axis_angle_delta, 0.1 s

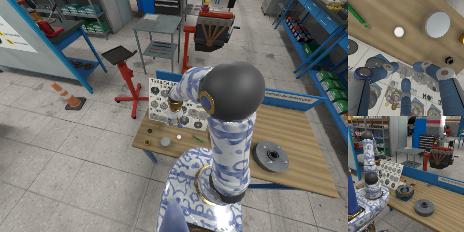R 342 252 964, 1 3 -100, -1 100 3, 30, tips 0 -23 146, 20 11 147, -20 11 146. Base. Head 14 59. Camera 7 169 1598, 50 13 -85, 25 -97 0

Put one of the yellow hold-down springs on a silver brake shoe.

position: 0.0 -0.1 0.0; rotation: 0.97 -0.25 -0.03 0.1; gripper: 3.1; thumb: 0.0 0.0 0.0; index: 0.0 0.0 0.0; middle: 0.1 -0.1 0.0
base: 0.6 4.0 0.1
